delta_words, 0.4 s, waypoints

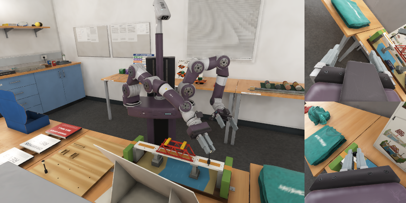R 232 475 667, 33 54 -77, -92 0 -40, 14. L 449 544 986, 11 41 -91, -90 -36 -27, 94. Base. Camera 651, -1 35 94, 100 3 0

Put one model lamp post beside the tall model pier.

R down 6 tipaway 0 close 14 L up 1 B500500500
